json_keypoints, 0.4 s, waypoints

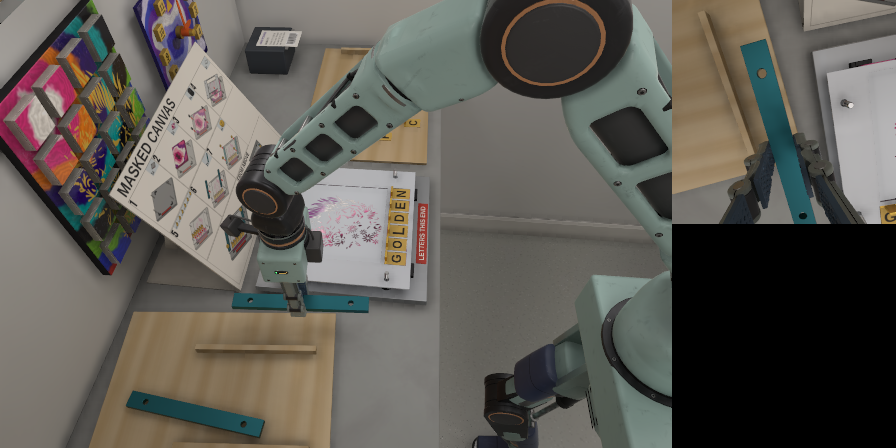R 525 -89 96, 0 0 -100, 6 -100 0, 25. Base. Camera 371 296 799, 13 -61 -78, -99 -13 -6
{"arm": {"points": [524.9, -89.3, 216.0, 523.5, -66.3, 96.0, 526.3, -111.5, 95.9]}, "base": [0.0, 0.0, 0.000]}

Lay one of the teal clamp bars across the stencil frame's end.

{"arm": {"points": [476.8, -163.8, 214.3, 476.4, -145.2, 94.3, 476.6, -182.2, 94.3]}, "base": [-0.1, -0.1, 0.000]}
